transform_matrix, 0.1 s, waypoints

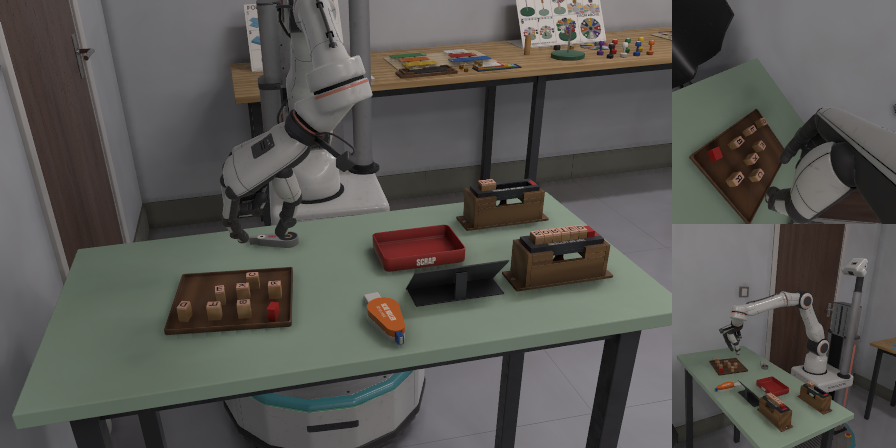R 605 -117 129, -31 -3 -95, 11 -99 0, 25, tips 22 34 176, 21 99 178, 9 62 105, -14 57 93, -30 55 84. Camera 1561 -75 610, -89 8 -45, 11 99 -5
matrix: 0.944 0.114 -0.309 0.605 0.108 -0.994 -0.034 -0.117 -0.311 -0.001 -0.951 0.129; gripper: 0.025; thumb: 0.022 0.034 0.176; index: 0.021 0.099 0.178; middle: 0.009 0.062 0.105; ring: -0.014 0.057 0.093; little: -0.030 0.055 0.084

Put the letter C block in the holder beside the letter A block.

matrix: 0.933 0.031 -0.358 0.608 0.027 -0.999 -0.018 -0.127 -0.358 0.007 -0.934 0.098; index: 0.021 0.098 0.178; middle: 0.009 0.062 0.106; little: -0.030 0.056 0.084
